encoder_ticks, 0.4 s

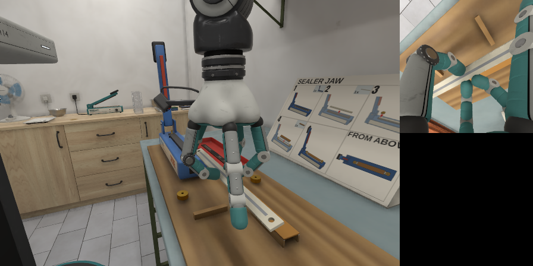R joints 34 63 78 0 39 -41, 572 -349 119, 0 0 -100, 99 11 0, 15, tips 0 -16 133, 98 -31 142, 9 12 132, -9 12 132, -98 -32 141. Torso joints 868. Camera 473 -615 266, 22 94 -25, 97 -24 -4
2439,2767,2930,2049,2495,1586,15,0,-16,133,98,-31,142,9,12,132,-9,12,132,-98,-32,141,868

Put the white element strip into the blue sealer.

2341,2686,3099,2034,2402,1695,0,0,-10,128,100,-32,141,8,10,130,-7,9,130,-100,-32,140,868
